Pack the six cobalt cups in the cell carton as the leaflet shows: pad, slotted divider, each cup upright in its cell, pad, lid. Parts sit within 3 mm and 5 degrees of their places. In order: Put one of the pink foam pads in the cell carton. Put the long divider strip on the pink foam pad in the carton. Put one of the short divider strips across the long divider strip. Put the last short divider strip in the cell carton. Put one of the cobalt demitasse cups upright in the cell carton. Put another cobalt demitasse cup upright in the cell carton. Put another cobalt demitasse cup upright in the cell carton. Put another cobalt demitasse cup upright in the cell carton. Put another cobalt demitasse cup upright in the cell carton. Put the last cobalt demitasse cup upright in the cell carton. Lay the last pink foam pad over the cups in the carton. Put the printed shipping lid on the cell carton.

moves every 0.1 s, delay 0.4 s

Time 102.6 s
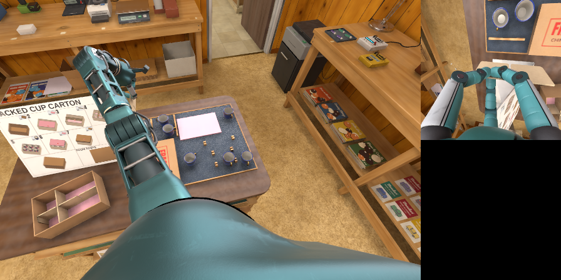C556 R424629391496598517471516405001t500492652i506504652m490506652e458589310

R500492500e500489500
hold
hold
hold
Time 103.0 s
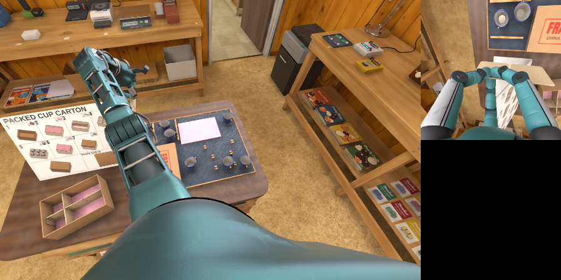C556 R424630391496598517471516405001t500492652i506504652m490506652e458589310

hold
R499499488502499502500
R499500476504498504500
R498502466506498505500
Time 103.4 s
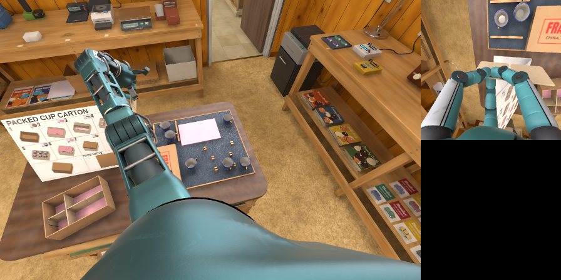C556 R424631391496598517471515405001t500492652i506504652m490506652e458588310

R497502460508497506500
R497503454509497507500
R496505450509496508500
R494507448509495509500
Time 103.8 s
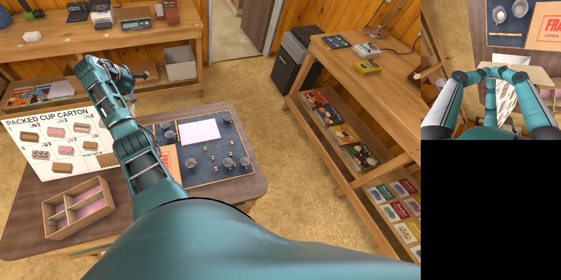C556 R424631384492597521472518406001t500492652i506504652m490506652e459598306

R492509448509495510500
R490510449509495511500
R487513451509494511500
R484515453507494510500
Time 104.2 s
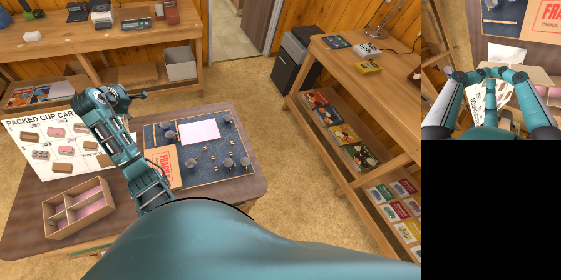C556 R422632365479592534475529408001t500492652i506504652m490506652e464620290

R481517455503494507500
R478518458498494503500
R475519461493493497500
R473519465490494492500
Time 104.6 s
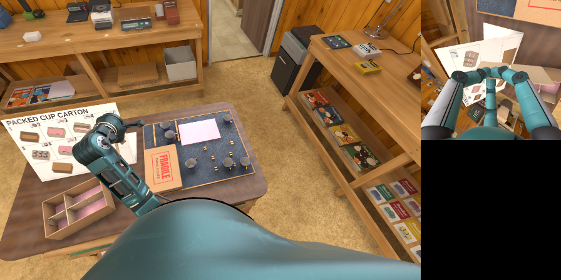C556 R416637343462581544477538410001t500492652i506504652m490506652e472635270

R470519470488495489500
R469519475488495487500
R467518479488495486500
R465518482489495486500
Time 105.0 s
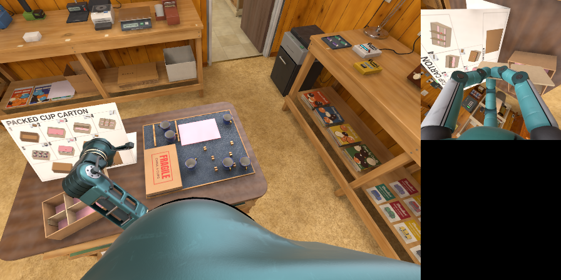C556 R406644325458583536485533407001t500492652i506504652m490506652e476639259

R462519485490496486500
R462518487490497487500
R467515490492497489500
R477511493495498492500
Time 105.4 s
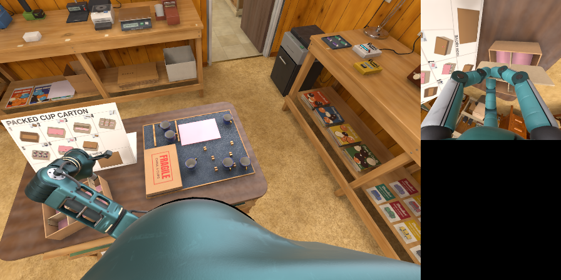C556 R393653314473595519497518402001t500492652i506504652m490506652e463633261

R489505496
R498501499499500500500
hold
hold
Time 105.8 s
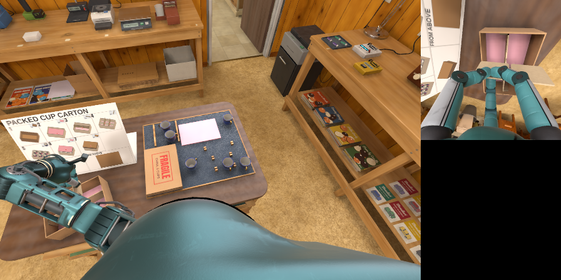C556 R379661308491599505504506400001t500492652i506504652m490506652e446620265

hold
R500506501
R501511501500500501500
R501512500
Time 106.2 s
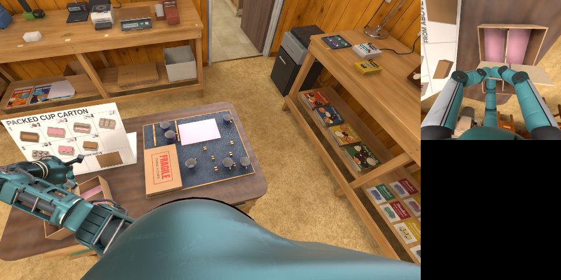C556 R377661308493600504504504400001t500492652i506504652m490506652e442617265

R500510500
R500509501
R499508501
R500507501501500501500
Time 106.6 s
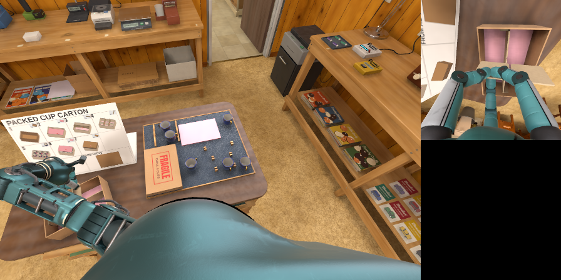C556 R377664308492600504504504400001t500492652i506504652m490506652e443617265

R501506499502500502500
R502506498504500503500
R501506497505500503500
R502507497504500502500
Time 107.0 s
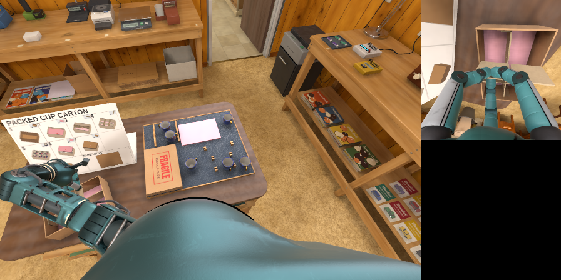C556 R377668308492600504504504400001t500492652i506504652m490506652e444618265

R501508498503500502500
R501509499
R500509500501500501500
R500506500
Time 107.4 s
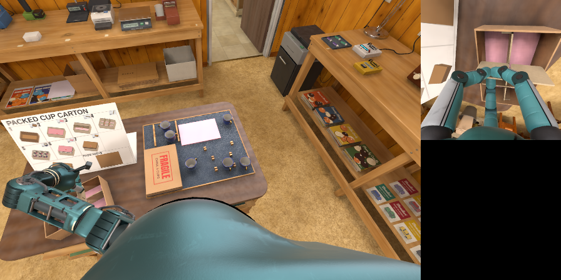C556 R377671308488599509504510401001t500492652i506504652m490506652e446621263

hold
hold
R500502499
R500505499500500499500
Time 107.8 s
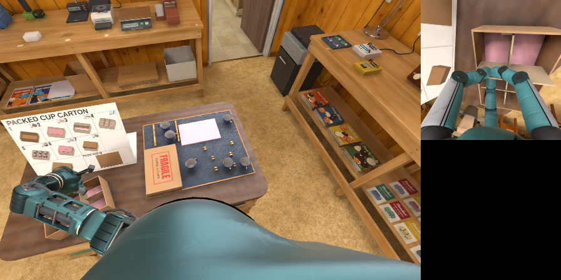C556 R377675307486598512503512401001t500492652i506504652m490506652e448623262

R500507499
R500506500
R500508500
R501511500
R502514499
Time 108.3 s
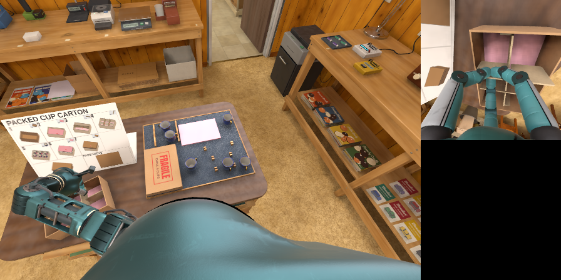C556 R377676307486598512503512401001t500492652i506504652m490506652e448623261

R502517499
R501514499
hold
hold
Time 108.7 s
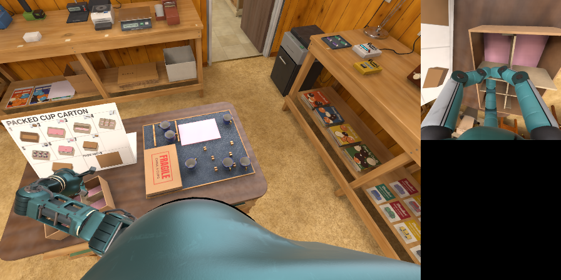C556 R376678307486598512503513401000t500493651i506503651m490506652e447623262

R501504499
R501502499
R501500500501500500500
R501497499502500501500
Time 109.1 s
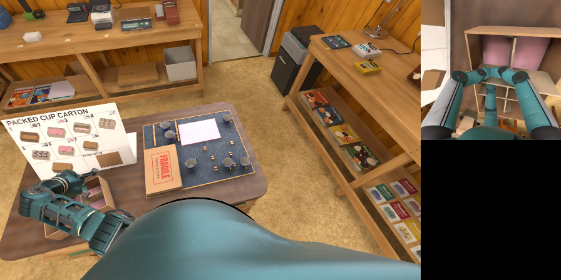C556 R377681307486598512503513401000t500493651i506503651m490506652e447623262

R501497499503500502500
R500497500503500503500
R500498500502500503500
hold
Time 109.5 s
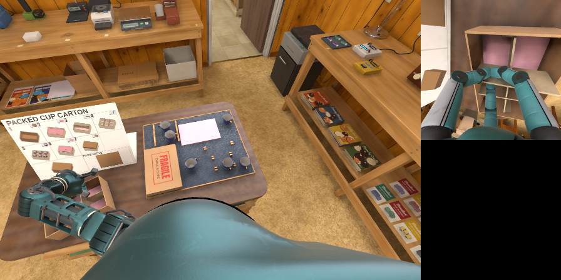C556 R377680307486598513503513401000t500493651i506503651m490506652e448624261

hold
hold
R500501500
R500502501
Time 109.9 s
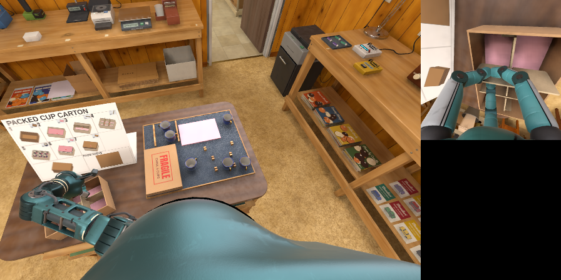C556 R377679307483597516503517402000t500493651i506503651m490506652e451626260

R500503501
R500503500
hold
R500502499
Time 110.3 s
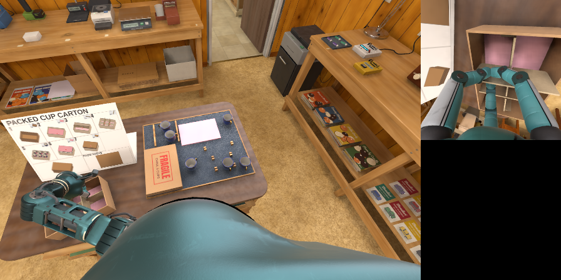C556 R377680307482597517503517402000t500493651i506503651m490506652e451626260

hold
R500502500
R500503500
R501503500
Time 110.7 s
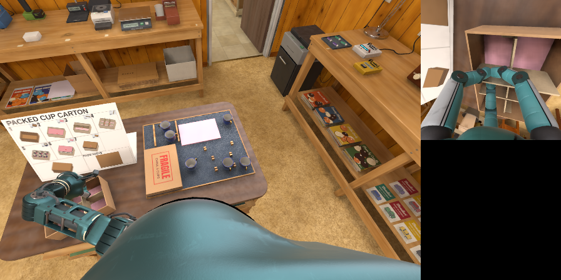C556 R377680307482597517503517402000t500493651i506503651m490506652e451626260

hold
hold
hold
R500502500499499499500
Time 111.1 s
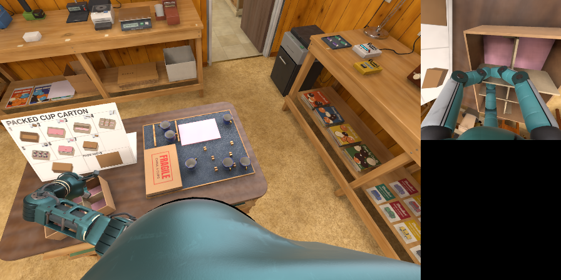C556 R377681307482597517503517402000t500493651i506503651m490506652e451626260

R500504500
hold
R500501500
hold
R500500500
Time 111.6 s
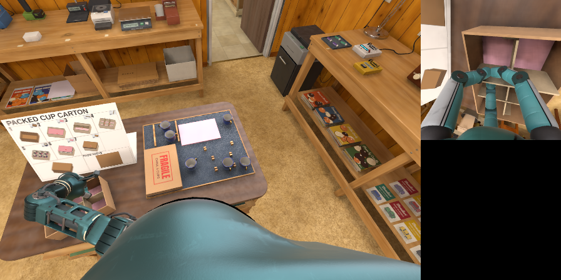C556 R377682307483597516504516401000t500493651i506503651m490506652e451626260

Rm497501500
hold
hold
Rm497501500
hold
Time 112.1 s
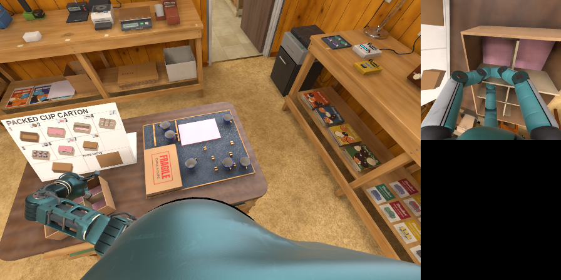C556 R377683307483597516504516401000t500493651i506503651m490506652e450626260

Rm497501500
hold
Rm499500500
hold
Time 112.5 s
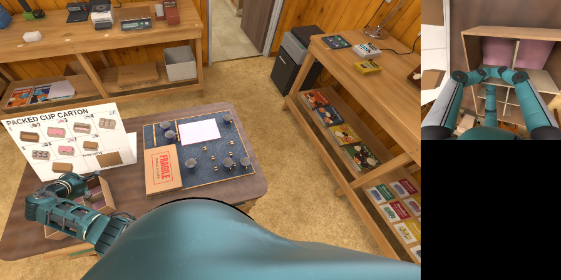C556 R377683307483597516504516401003t500493651i506503651m487508652e450625260

hold
R501500501
hold
R502500501
R502500501
R502500501
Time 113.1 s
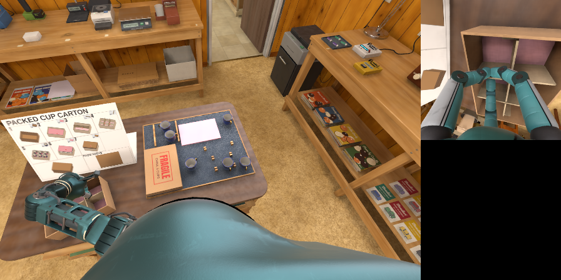C556 R377683307483597516504516401004t500493651i506503651m484509652e450625260

R501500501
R501500501
R502500501
hold
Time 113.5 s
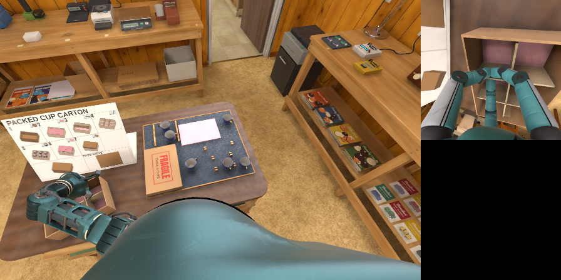C556 R378683307483597515504516401004t500493651i506503651m484509652e451626260

hold
hold
R500486500t500490501i510506501
R503472502501501501500t500484501i515509501m496503500
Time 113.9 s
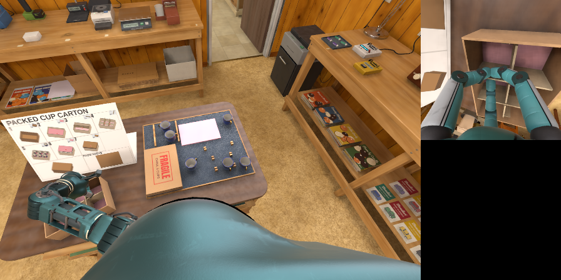C556 R379683308483597515504516401004t500493651i506503651m484509652e452626260

R515470509502503504500t500480501i519511501m491505500
R529475516504506507500t500480500i519511501m486508500
R540482522506508510500t500481500i517510500m484509500
R546489526507509511500t500483500i516509500m484509500
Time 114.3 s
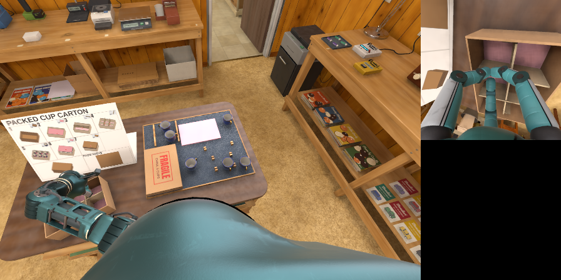C556 R379679308483597516504517401009t500489651i508505651m484509652e452627260

R550493526508510511500
R551495525509511511500
R551496523509511510500
R551498522508510509500
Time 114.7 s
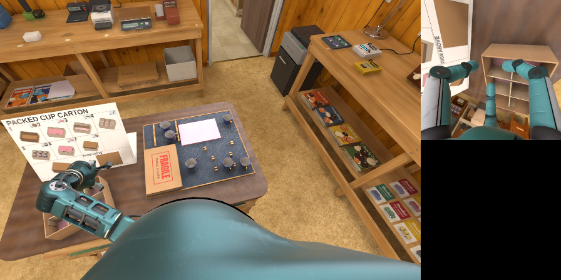C556 R392669316473593524492523403053t500464652i530517652m470517652e462634259

R551499520508510508500
R551500519506511506500
R552500518503512501500
R552501517500512496500
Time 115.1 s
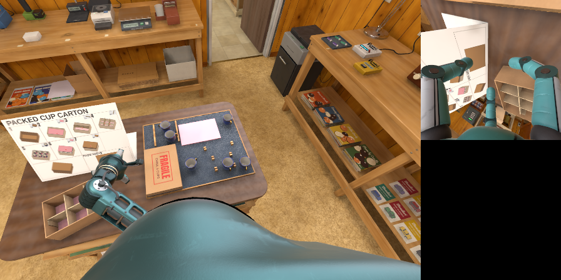C556 R413666327464584540473532409071t500456652i538522652m462522652e482642255

R551502515496512492500
R551502514494513490500
R549503513493513488500
R546504511492513487500
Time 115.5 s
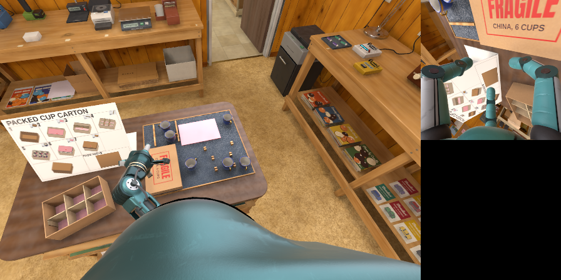C556 R433666334465579551458535416072t500456652i538522652m462522652e495645249

R543505509491513487500
R541506508491512487500
R540507508491512487500
R538508506491512488500
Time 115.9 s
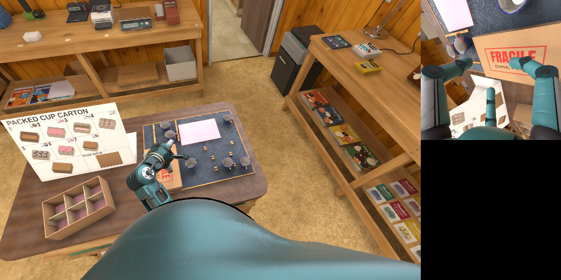C556 R459667341488587548447536423072t500456652i538522652m462522652e496645251

R532507504493510489500
R524506503495507491500
R513503502
hold
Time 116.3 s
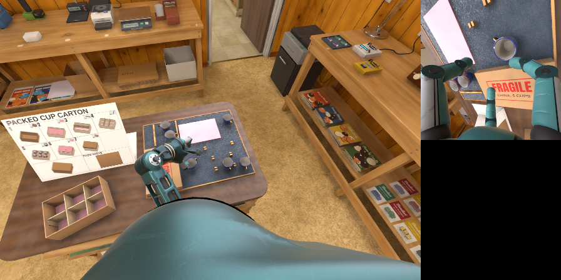C556 R477671344513593536440536428072t500456652i538522652m462522652e493644257

R500500500500500500500
hold
R499501500
R499509499500501499500
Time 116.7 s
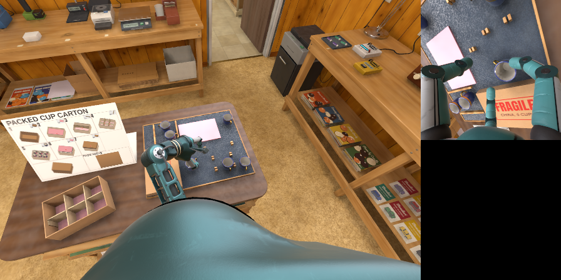C556 R486673345525593528438537431072t500456652i538522652m462522652e492643261

R499517499
R499518499
R499516500
R500514500
R500512500
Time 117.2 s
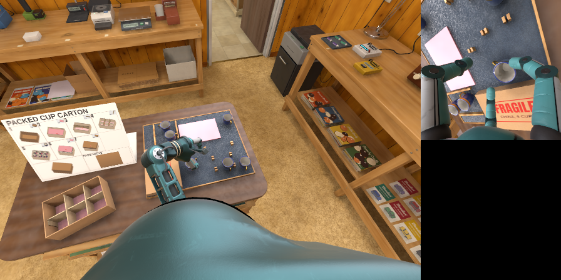C556 R486675345526593528438538432072t500456652i538522652m462522652e492643261

hold
R500502499
hold
hold
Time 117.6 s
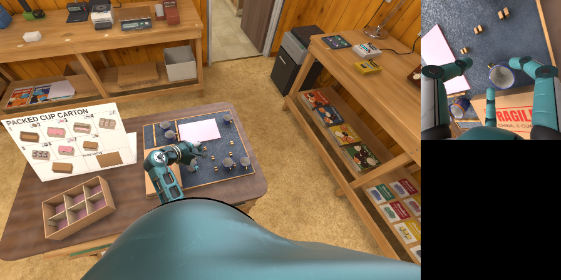C556 R486682345526593528438538432072t500456652i538522652m462522652e493643260

Ri495497501m505497501
Ri496498501m504497501
Ri496498501m505497501
Ri495497500m505497500
Ri495497500m506497500
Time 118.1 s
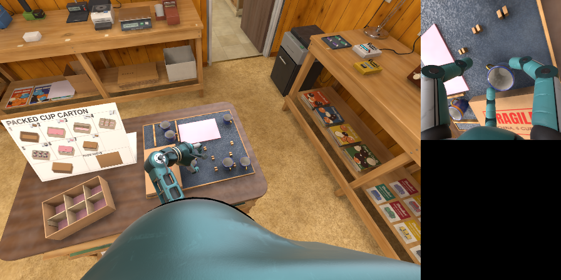C556 R486683345526593528438538432072t500456652i538522652m462522652e493643260

Ri495497500m506497500
Ri495497500m506497500
Ri495497500m506496499
Ri494497499
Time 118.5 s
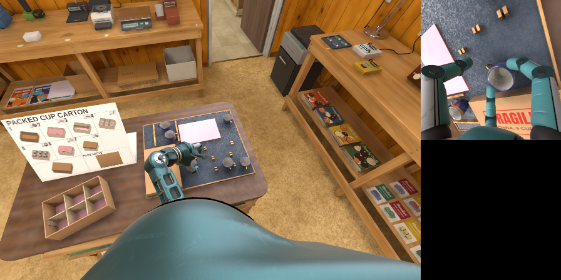C556 R486683345526593528438538432064t500456652i534520653m467519653e493643260

hold
hold
R500487500
R498473500
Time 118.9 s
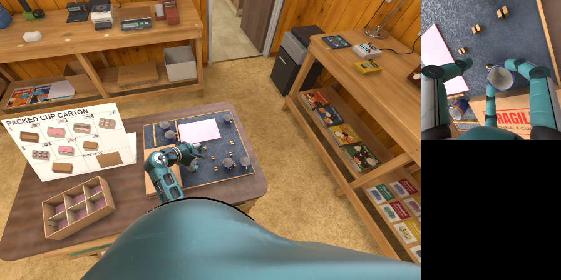C556 R486683345526593528438538432060t500456652i531518654m469518654e493643260

R490465499502498503500
R480464498505496506500
R469467496508493509500
R460472495509491512500
R456476494509491514500
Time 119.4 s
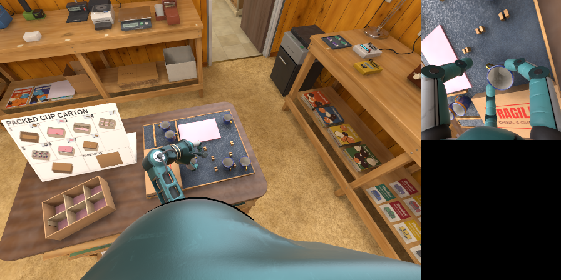C556 R485677345526593528438538432060t500456652i531518654m469518654e492643260

R454477493509491514500
R453478492509490514500
R452479490507490515500
R452480489506491514500
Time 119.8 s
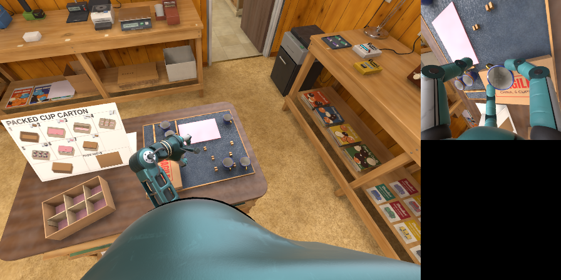C556 R472663343510591539439537430060t500456652i531518654m469518654e491643259

R451480488505491513500
R451481487503491511500
R451482486500491509500
R450483485498492504500
